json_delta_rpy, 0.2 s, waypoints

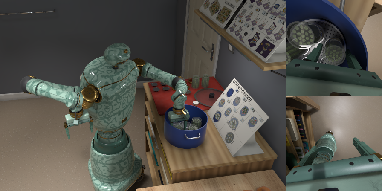R 229 -419 195, 0 0 -100, -48 -88 0, 110. L 569 22 83, 11 -9 -99, -65 -76 0, 70. Base. Camera 1132 -1045 1100, -51 66 -54, 80 60 -1

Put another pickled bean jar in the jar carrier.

{"right": {"position": {"x": -0.3, "y": -0.1, "z": 0.3}}, "left": {"position": {"x": 0.2, "y": -0.1, "z": 5.3}}, "base": {"forward": 0.0, "left": 0.2, "turn_left": 0.0}}
